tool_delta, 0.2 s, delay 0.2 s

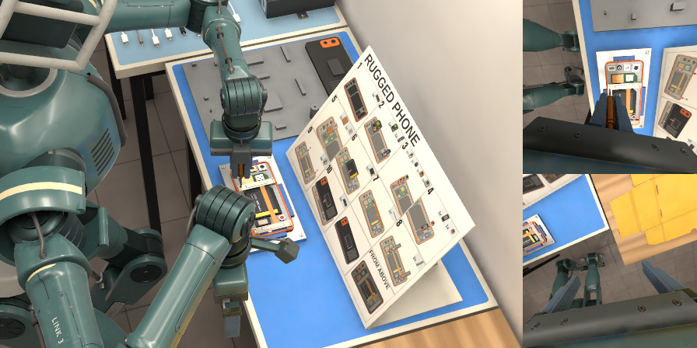R -23 1106 624, 0 100 0, 14 0 -99, 110. L -7 1276 986, 0 100 0, 100 0 1, 12. Base. Camera 1360, 2 79 61, 100 -2 0

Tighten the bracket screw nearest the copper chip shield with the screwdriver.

R500500500 L500500505500500491488
